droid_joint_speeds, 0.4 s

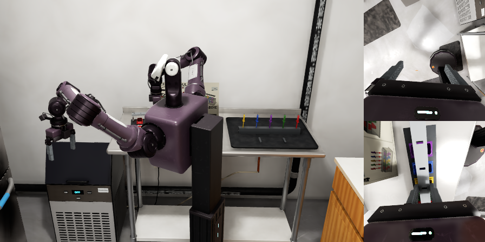R joints -29 128 6 94 -58 32 80, 459 -427 165, 0 -1 -100, -58 82 -1, 28. L joints -18 139 31 110 -79 40 133, 434 361 285, 1 4 -100, -3 -100 -4, 110. Torso joints 808. Base. Camera -670 1302 1067, 44 -79 -42, -88 -48 0

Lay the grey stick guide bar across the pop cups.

[-0.03, 0.01, 0.02, -0.02, 0.01, 0.01, 0.00, 1.00, 0.00, 0.00, 0.00, 0.00, 0.00, 0.00, 0.00, 0.00, 0.000, 0.000, 0.000, 0.000]
